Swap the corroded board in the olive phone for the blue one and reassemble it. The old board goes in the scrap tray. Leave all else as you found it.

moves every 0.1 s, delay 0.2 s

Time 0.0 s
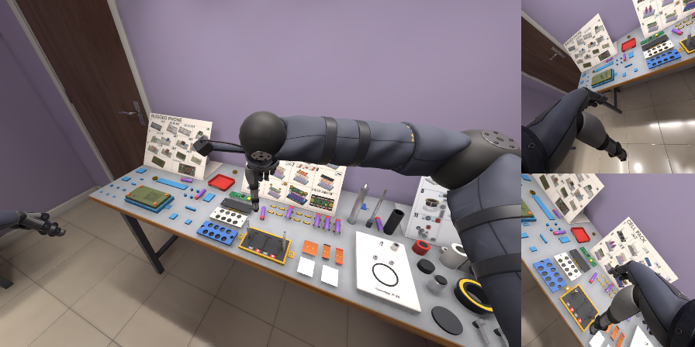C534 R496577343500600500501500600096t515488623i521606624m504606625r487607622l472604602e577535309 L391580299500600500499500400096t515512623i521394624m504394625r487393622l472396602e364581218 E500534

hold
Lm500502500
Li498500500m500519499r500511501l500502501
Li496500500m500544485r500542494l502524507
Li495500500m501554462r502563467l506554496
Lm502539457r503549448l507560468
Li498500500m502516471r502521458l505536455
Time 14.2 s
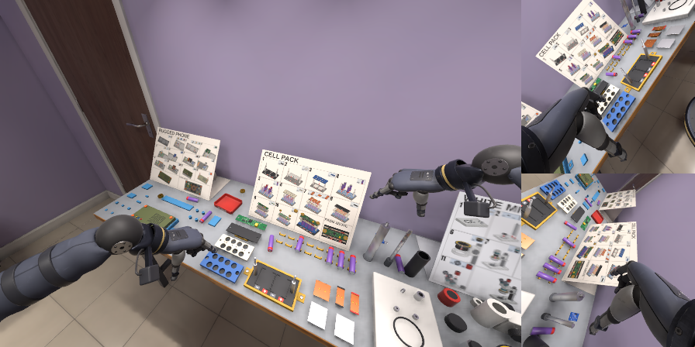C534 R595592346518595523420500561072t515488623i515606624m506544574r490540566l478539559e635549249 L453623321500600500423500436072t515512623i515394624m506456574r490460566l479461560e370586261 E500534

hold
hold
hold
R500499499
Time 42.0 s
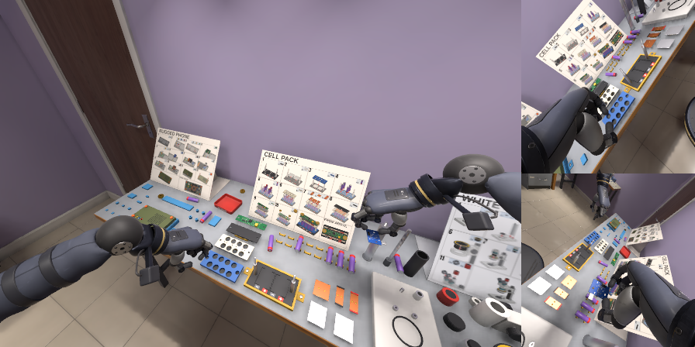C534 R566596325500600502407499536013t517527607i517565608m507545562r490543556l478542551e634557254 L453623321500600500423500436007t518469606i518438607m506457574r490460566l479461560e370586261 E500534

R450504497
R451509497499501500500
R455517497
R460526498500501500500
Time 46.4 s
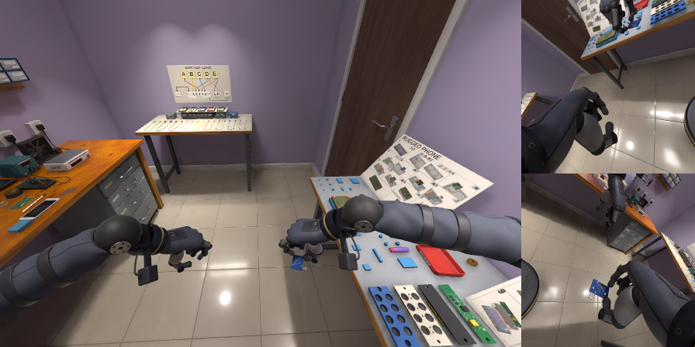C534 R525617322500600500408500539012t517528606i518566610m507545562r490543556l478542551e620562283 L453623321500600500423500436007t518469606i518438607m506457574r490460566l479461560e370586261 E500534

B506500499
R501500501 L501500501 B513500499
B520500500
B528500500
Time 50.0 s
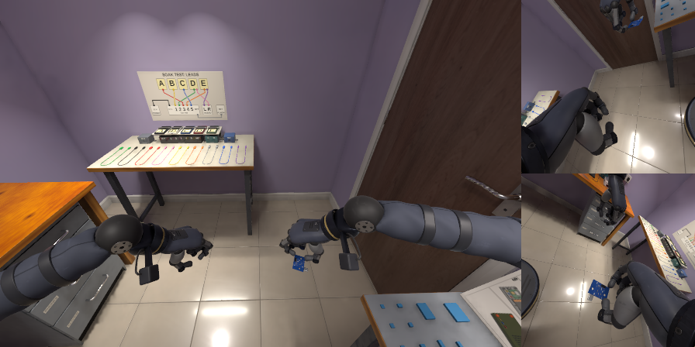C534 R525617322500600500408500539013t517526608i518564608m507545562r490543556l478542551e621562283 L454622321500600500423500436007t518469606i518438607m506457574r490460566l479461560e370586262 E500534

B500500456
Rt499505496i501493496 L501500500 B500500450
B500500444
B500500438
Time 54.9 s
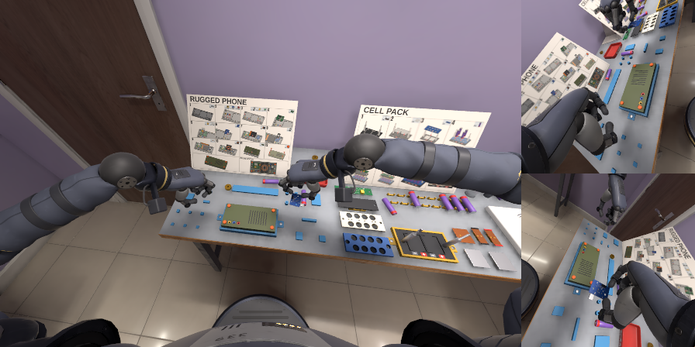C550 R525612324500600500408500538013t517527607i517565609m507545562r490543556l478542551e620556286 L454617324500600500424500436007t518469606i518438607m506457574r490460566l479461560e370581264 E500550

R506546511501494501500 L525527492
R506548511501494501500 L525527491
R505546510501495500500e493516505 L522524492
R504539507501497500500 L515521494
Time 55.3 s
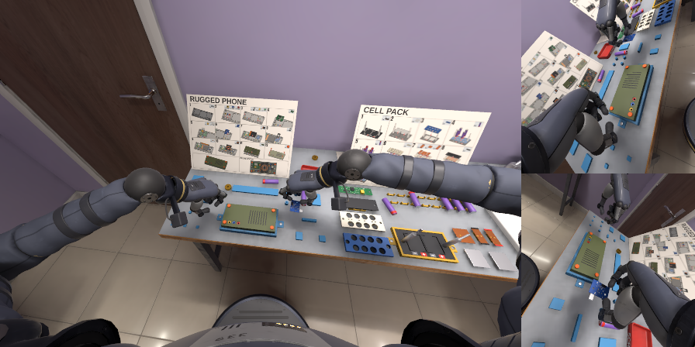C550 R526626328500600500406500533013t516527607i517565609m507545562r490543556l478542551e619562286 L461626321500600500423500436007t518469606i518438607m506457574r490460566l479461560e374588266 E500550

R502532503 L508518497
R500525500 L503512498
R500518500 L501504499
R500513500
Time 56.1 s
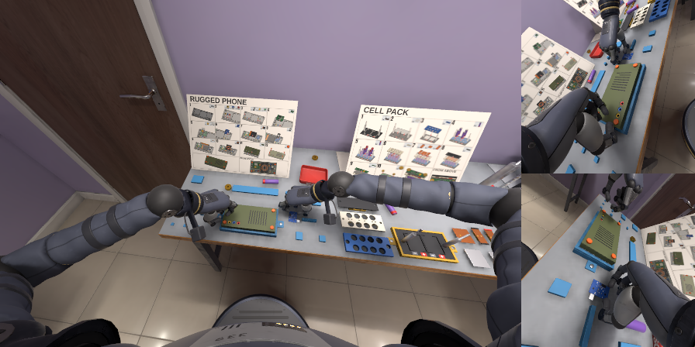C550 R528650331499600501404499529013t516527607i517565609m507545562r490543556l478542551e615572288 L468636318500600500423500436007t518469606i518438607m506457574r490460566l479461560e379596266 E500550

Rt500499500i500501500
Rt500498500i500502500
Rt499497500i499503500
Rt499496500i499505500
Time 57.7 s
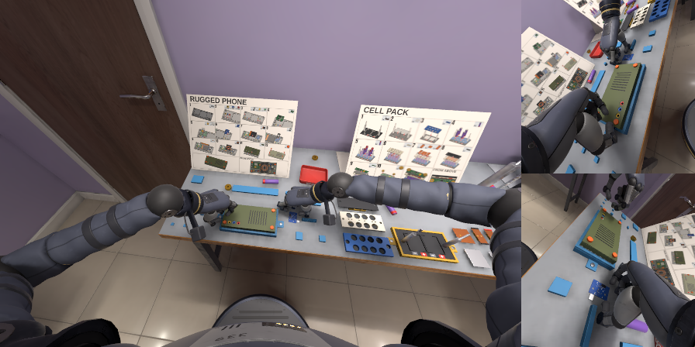C550 R528651331499600501404499529021t517522606i517572608m507544574r490540566l478539559e615573288 L468636318500600500423500436007t518469606i518438607m506457574r490460566l479461560e379596266 E500550

R500491500
hold
hold
hold
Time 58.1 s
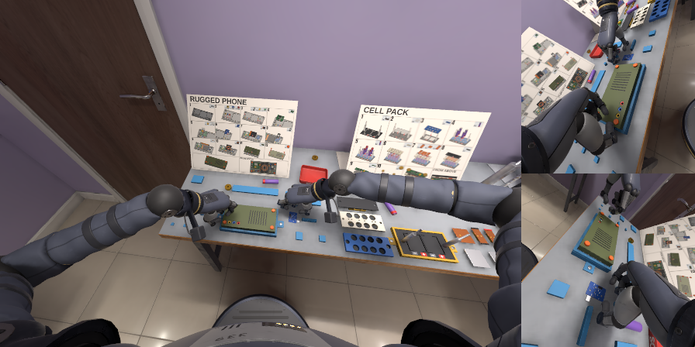C550 R528648331499600502404499529021t517522606i517572608m507544574r490540566l478539560e616572288 L468636318500600500423500436007t518469606i518438607m506457574r490460566l479461560e379596266 E500550

hold
R497486497500504500500t500504500i500495500
R494474494500508500500
R488474490500513500500i501495500
R484483485499516500500t501502500i501495500
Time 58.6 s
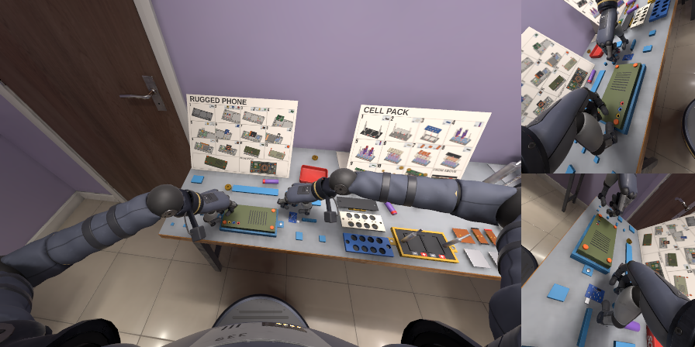C550 R527646330499600501405499531019t517523606i517571608m507544574r490540566l478539560e616571287 L468636318500600500423500436007t518469606i518438607m506457574r490460566l479461560e379596266 E500550

R481489484499518500500t501502500i501495500e495508503
R481492484499519500500t500502500i500497500e492511505
R481493484499519500500t500503500
R481494484500519500500t500504500 L500500500
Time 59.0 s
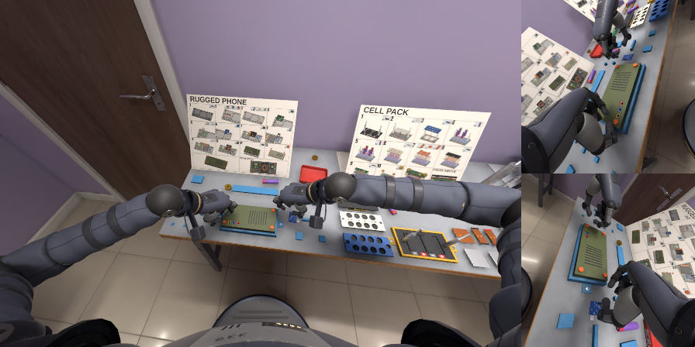C550 R520637324500600501416499553011t518527606i518563608m507544574r490540566l478539560e616571287 L468636318500600500423500436007t518469606i518438607m506457574r490460566l479461560e379596266 E500550

R479495483500519500500t500501499i500498499
R479497482500517500500t500502500i500499500
R483502485500513500500t500501500i500498500
R489506491500508500500i500501501
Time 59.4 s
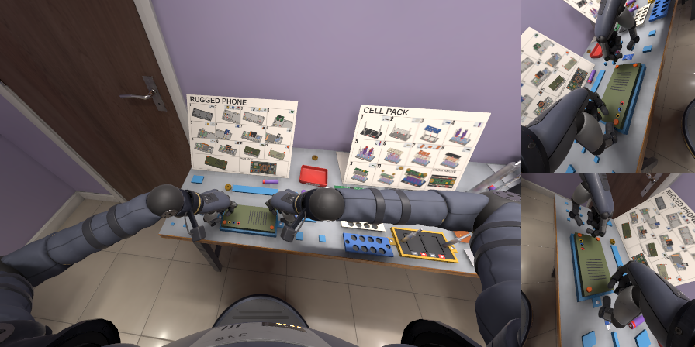C550 R512635317500600500433500575008t517530606i518562607m507544574r490540566l478539560e610579290 L468636318500600500423500436007t518469606i518438607m506457574r490460566l479461560e379596266 E500550

R495506496i500501500
hold
hold
hold
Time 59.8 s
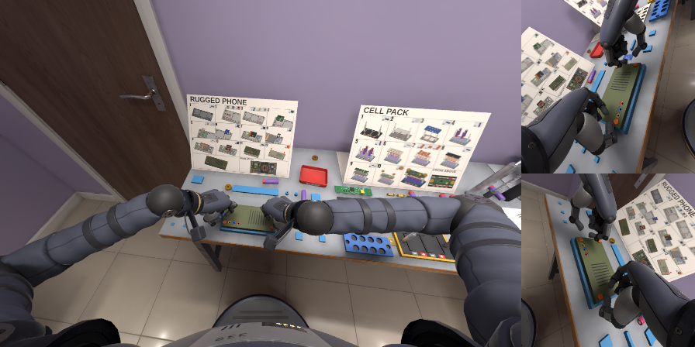C550 R508636314500600500441500581006t517531606i518563608m507544574r490540566l478539560e604586293 L468636318500600500423500436007t518469606i518438607m506457574r490460566l479461560e379596266 E500550

hold
R500505499 L500505500
R501511499499500500500 L500511500
R500514499 L501514499
R500514500 L501513500
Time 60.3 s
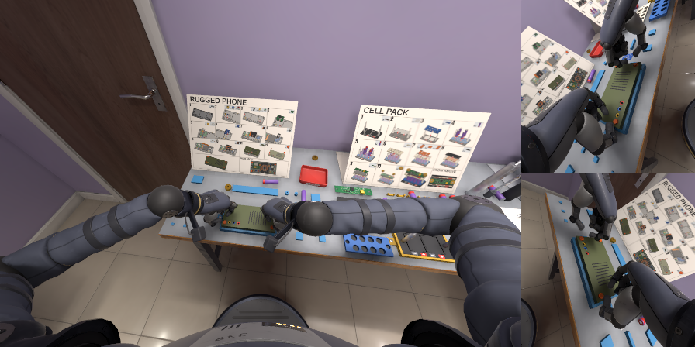C550 R508637314500600500441500581007t517531606i518563608m507544574r490540566l478539560e604586293 L468637319500600500423500436007t518469606i518438607m506457574r490460566l479461560e379596266 E500550

R500514500e499504499 L500513500
R500512500 L500513500
R500507500 L500508500
Rt500500501 L500505499500500501500i500499501
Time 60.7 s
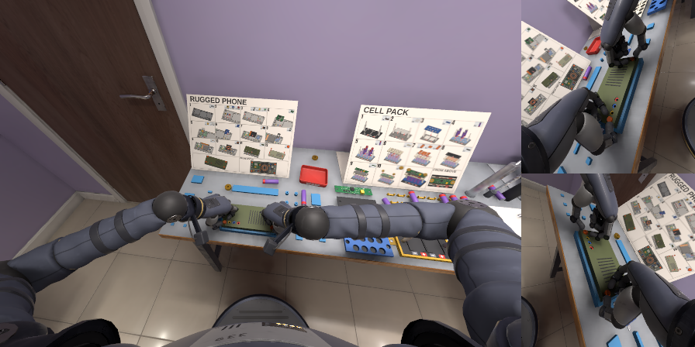C550 R508643313500600500441500581006t517531606i518562607m507544574r490540566l478539560e604588291 L469643318500600500423500436007t518469606i518438607m506457574r490460566l479461560e380598265 E500550

Rt500504501i500497502 Lt500496501i500503502
hold
Ri500496501 Li500504501
Rt500499500i500496500 Lt500501500i501504501
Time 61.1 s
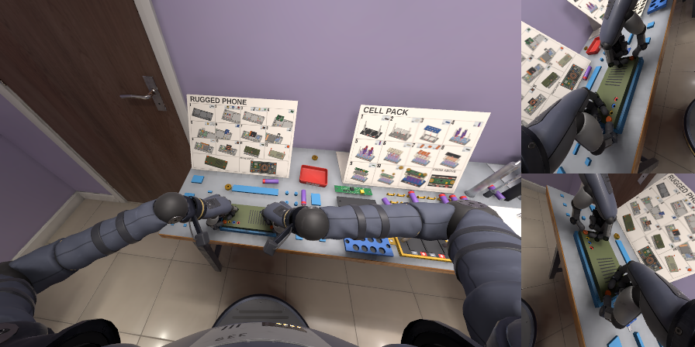C549 R508644314499600500441499581006t517532606i518562607m507544574r490540566l478539560e604588292 L469643319500600501423501436006t518468606i518439607m506457574r490460566l479461560e380599265 E500550

Ri501495501 Li500505501
hold
Li500504500
Ri500496500 Li500505500
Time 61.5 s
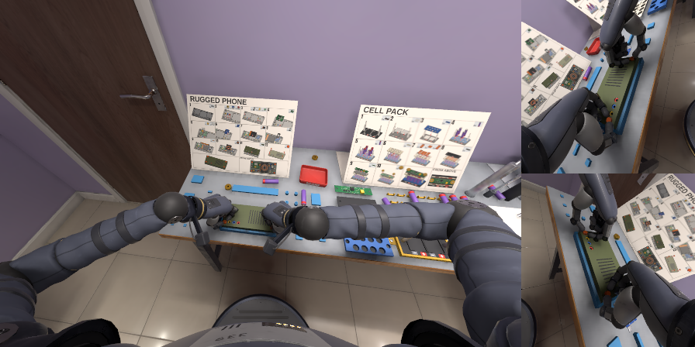C550 R508643314499600500441499581004t517532606i519558607m507544574r490540566l478539560e604588292 L469643319501600501423501436004t517469606i518442608m506457574r490460566l479461560e380599265 E500550

Ri500495500
Li500504500
Ri500501501 Lt501494498i501504498m500500499
Rt502511495i502492495m500500499r500500499l501500499 Lt502483492i503513492m500500497r500499498l500500498
Rt503521488i504483488m500500497r500500497l501500497 Lt504475484i505520484m500500497r500500497l501500497
Rt504527483i505477483 Lt504474482i506523481m500500497r500500497
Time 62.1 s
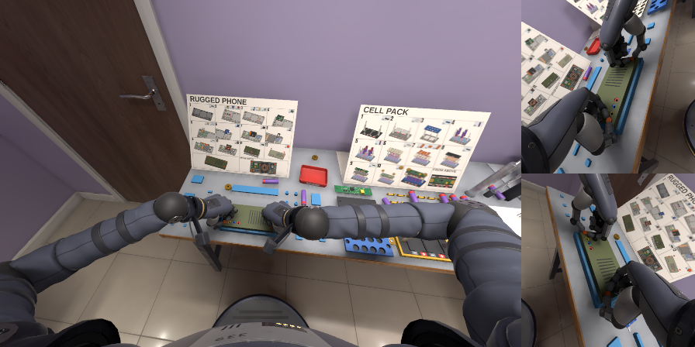C549 R508643314499600500441499581003t517532606i519555607m507544574r490540566l478539560e604588292 L469643319500600501423501436003t517468606i519445607m506457574r490460566l479461560e380599265 E500550

Ri505477482m500500497r500500497l501500497 Lt504473482i506524481m500500497r500500497l501499497
Rt504526482i505476482m500500497r500500497 Lm500500497r500500497
Rm500500497r500500497l500500498 Lm500500497r500500497l500500498
Rm500500497r500500497l500500498 Lt504474481m500500497r500500497l500500498
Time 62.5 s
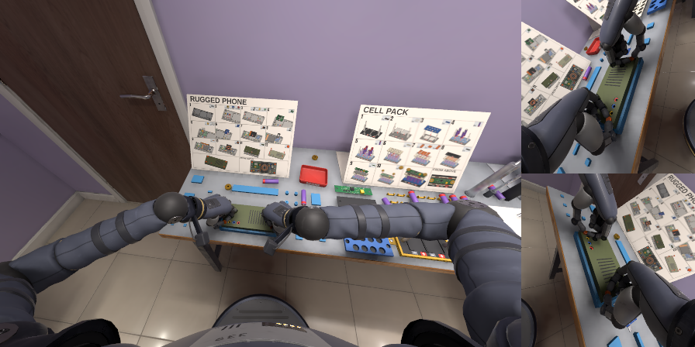C549 R508643314499600500441499581001t517534606i519556607m507544571r490540563l479539557e604588292 L469643319500600501423501436000t517466606i519445607m507457571r490460563l479461557e380599265 E500550

hold
R501506500496500502500m500500497r500501497l500501498 Lm500500497r500499498l500499498
R502507501492500508500
R502507501489500512500m500500497l500501498
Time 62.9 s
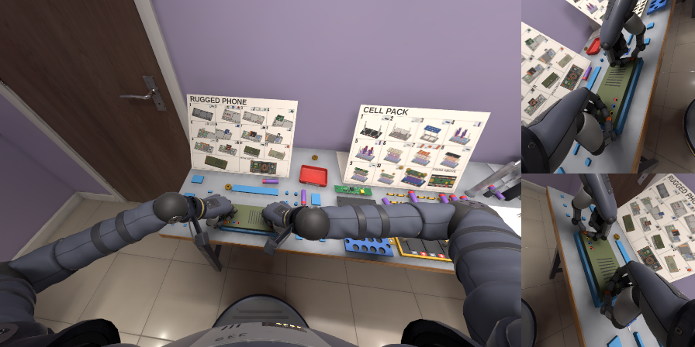C549 R508643314499600500441499581000t517535606i519556607m507544567r490540560l479540554e604588292 L469643319500600501423501436000t517465606i519444608m507456567r490460559l479460554e380599265 E500550

R502506501488500514500i506475480m500501498r499501499 Lm500499498r500499498l500499499
R502506501491500511500
R502506501495501505500
R501506501498501501500r500502499l500501499 Lm500499500r499498499
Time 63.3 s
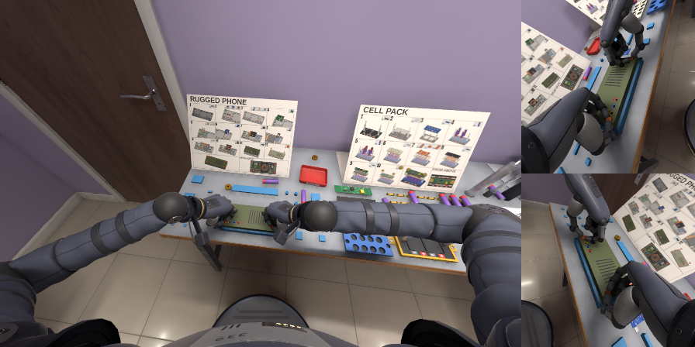C549 R508643314486598490441500580000t517535606i519557608m507544564r490541557l479541552e610586288 L469643319500600501423501436000t517465606i519444608m507456564r490459558l478459552e380599265 E500550

hold
hold
R500501501500500500500
hold
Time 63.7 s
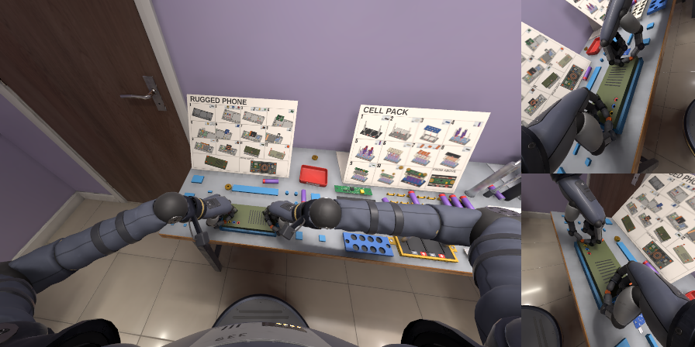C549 R508643314478596485441499581000t517535606i519556607m507545563r490543556l478542551e611586286 L469643319500600501423501436001t517465606i519444608m507455563r490457556l478458551e380599265 E500550

hold
hold
R500500501500500500500
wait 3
Rt503518489i505481487 L499506500493500496500
Rt501506497i501494497 L498506501488500491500
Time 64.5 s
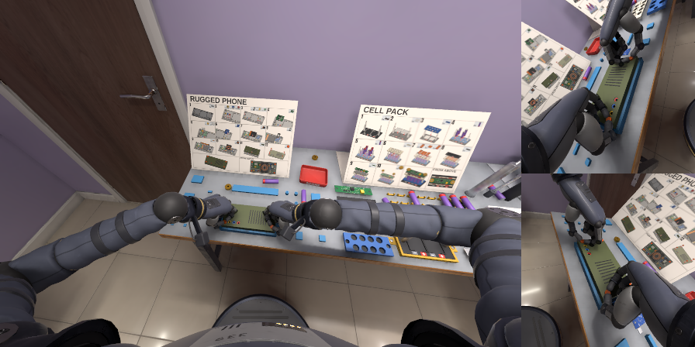C549 R508643314478596486441498580000t517535606i519556608m507545563r490543556l478542551e612586286 L469643319500600501423501436001t517465606i519444608m507455563r490457556l478458551e380599265 E500550

R500501501t500499500i500501500 L498506502486500489500
Rt500498500i500502500 L498506502486500490500i506525479
Rt500497500i500504500 L499505501490500493500
Rt500496500i500504500 Lt504476483i506524481
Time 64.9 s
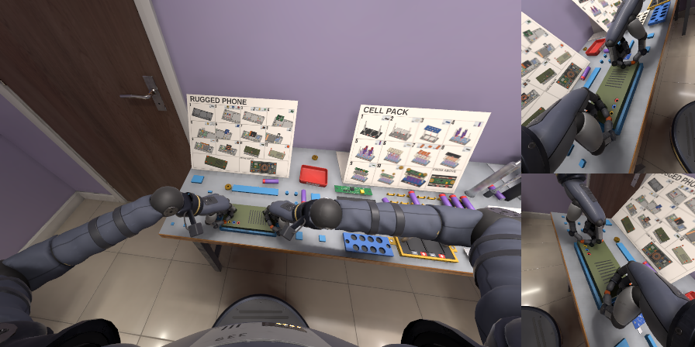C549 R508643314478596486441498580001t517534607i519556608m507545563r490543556l478542551e612586286 L469643319511599488423501436000t517464606i519445608m507455563r490457556l478458551e378597265 E500550

Rt500496500
hold
L500500501500500500500
hold
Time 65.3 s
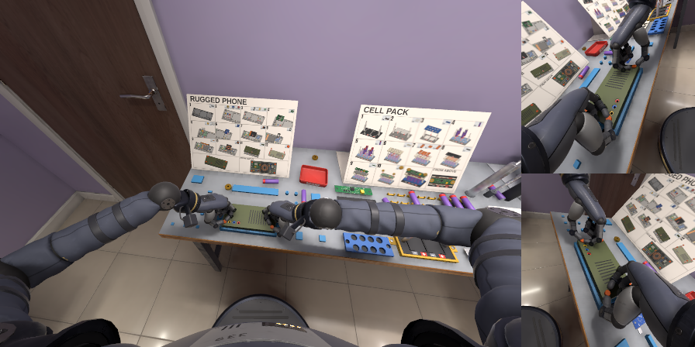C549 R508643314478596485441499581007t517530606i519561608m507545563r490543556l478542551e612586286 L469643318517596480423500436000t517464605i519445607m507455563r490457556l478458551e378596265 E500550

hold
Rt499500500i499500500
L500500500
Rt500501500
hold
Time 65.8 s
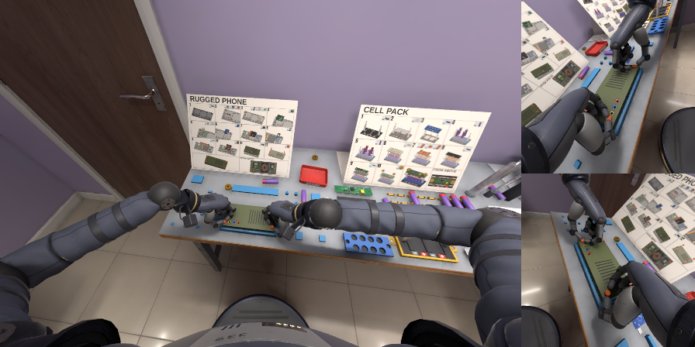C550 R508643313478596485441499580009t517529606i518561608m507545563r490543556l478542551e612586285 L469643318517597480423500436000t517464606i519445607m507455563r490457556l478458551e378596265 E500550

hold
Lt504477485i506523481
Lt502488493i503513492
Lt500501500i500501500
Lt500502500i500499500
Lt500503500i500498500
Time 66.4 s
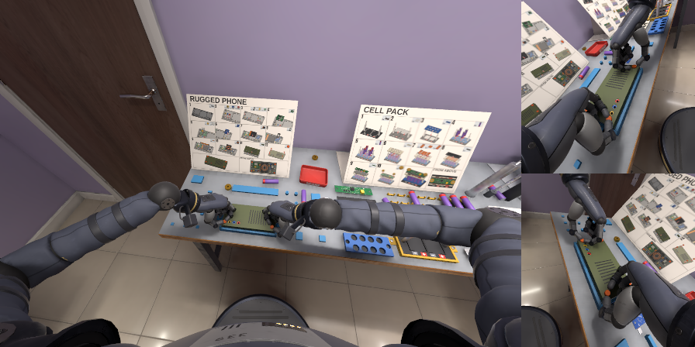C550 R508643313478596485441499580008t517530606i518561608m507545563r490543556l478542551e612586285 L469643318517597480423500436000t518465606i519445608m507455563r490457556l478458551e378596265 E500550

Lt500503499i500497499
Rt500499500 Lt499504500i499494500m500501503r500502502l500501502
Li499494500m500502507r500501504l501503503
Lt500500501m500502507r500502507l501502505
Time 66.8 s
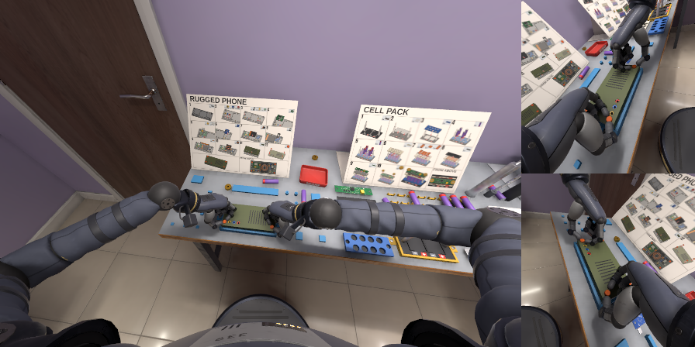C550 R508643313478596485441499581008t517530606i518561608m507545563r490543556l478542551e612586285 L469643318517597480423500436006t518469606i519442607m507455563r490457556l478458551e378596265 E500550

Lm500500506l501501503
Lt500499500i500501500m500500505r500501506l500500505
Lt501495498i501506498m500500501r500500502l500500502
Lt500499500i500501500m500500502r500500502l500500502
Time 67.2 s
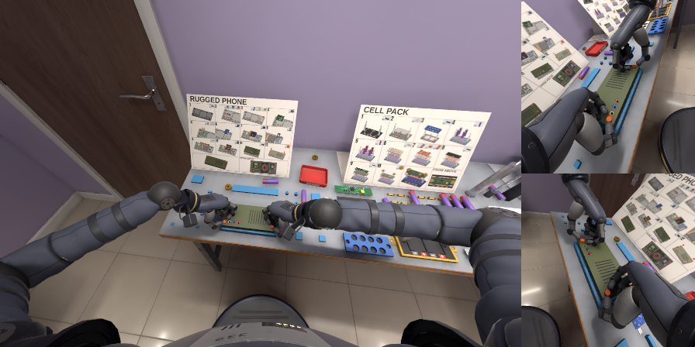C550 R508643313478596485441499581009t517529606i518561608m507545563r490543556l478542551e612586285 L469643318517596480423500436008t517469606i518436608m507457571r490459563l479461556e378596265 E500550

Ll501500501
R500500499499500500500
R501500499 L500499500
R501498499502500496500t500501500i500501500m500499502r500499502l500499501 L500497499503500503500t500501501
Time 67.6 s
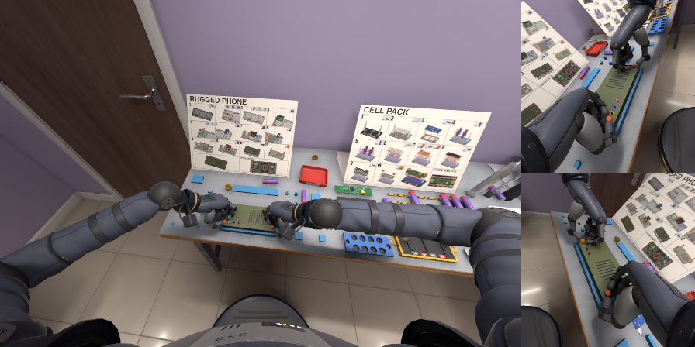C550 R508643313478596485441499580009t517529606i518561608m507545563r490543556l478542551e612586285 L469643318517596480423500436005t518467606i518439607m507457574r490459565l478461559e378596265 E500550

R499495499506500490500 L501495498509500508500
R497493498509500486500t500501500i500501500m500499504r500498503l500499501 L502493497513500511500
R497493498511500485500t500501500m500500506r500498503l501499505 L502492498514500512500
R499492506509500489500m500500506r500497504l501499505 L502493506510500509500
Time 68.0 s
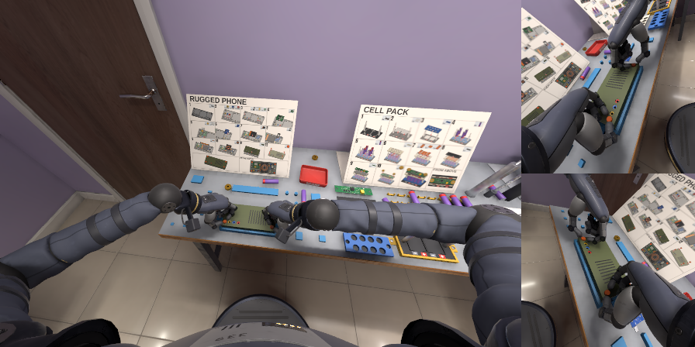C550 R508642313484598488441500581008t517530606i518562608m507544565r490542557l478541551e610586287 L469642318512598486423500436006t518468607i518438608m507457574r490459566l479461559e378596265 E500550

R502492519m500500505r500500505l501499503 L503493519505500504500
R505495528m500500503l500500502 L503496528
R505499531r500501503l500500502 L503499530
R504503526m499500502r500500502e499492505 L503502526
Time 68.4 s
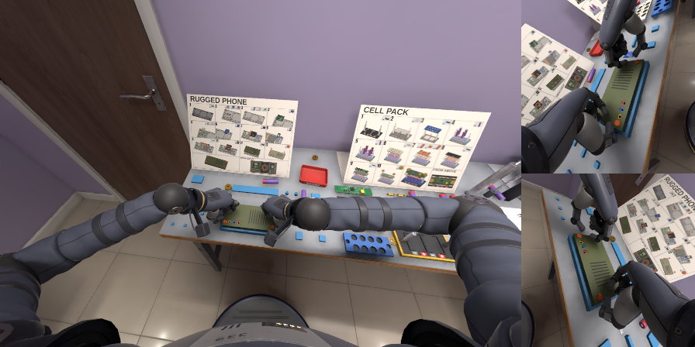C550 R508639318500600500441500581007t517531606i518562608m507543572r490540563l479539556e604586293 L469639324500600500423500436006t518468607i518438608m507457574r490459566l479461559e381597268 E500550

R503505519l500500502 L502505519
R502505511m500500501r500500501 L501505512
R501503505
hold
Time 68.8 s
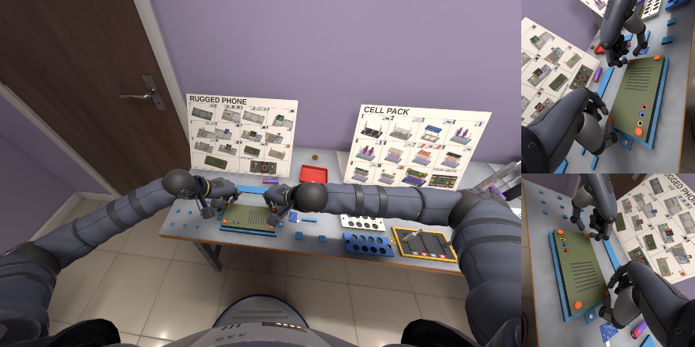C550 R510640328500600499441500581007t517531606i518562608m506543574r490540566l478540559e604582294 L470640333500600500423500436006t518468607i518438608m507457574r490459566l479461559e385598274 E500550

hold
hold
hold
R500502500500501499500 L500503500
R499505500 L500505499
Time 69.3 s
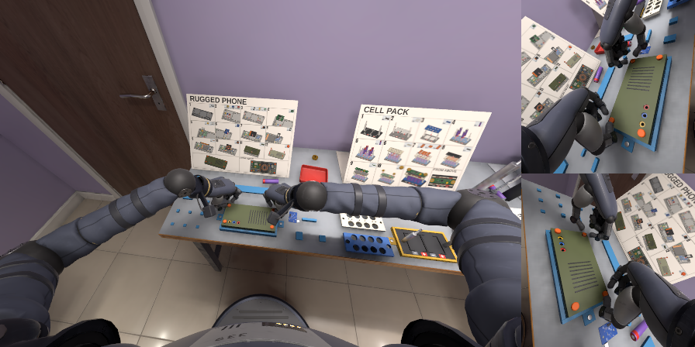C550 R510641329499600499441500581007t517531606i518562608m506543574r490540566l478540559e604583294 L471640334500600500423500436006t518468607i518438608m507457574r490459566l479461559e386599274 E500550

R499506500 L500506499
R499506500 L499506500
R500506499 L500506500
R500506499 L500506499
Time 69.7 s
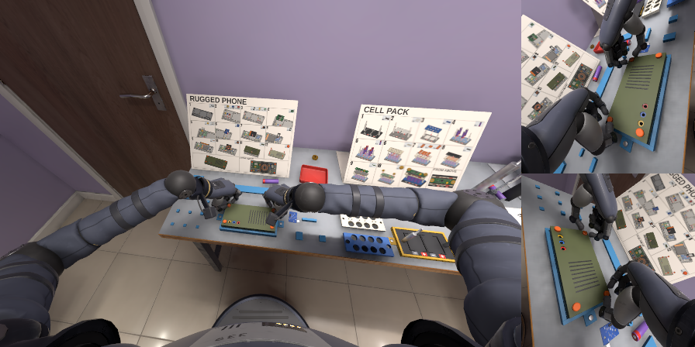C550 R510642329500600499441501581007t517531606i518562608m506543574r490540566l478540559e604584294 L470642334500600500423500436006t518468607i518438608m507457574r490459566l479461559e386599274 E500550

R500505499500500500500 L500505499
R500505499 Li500499501
Rt500505500i500496501 Lt500495500i500504501
hold
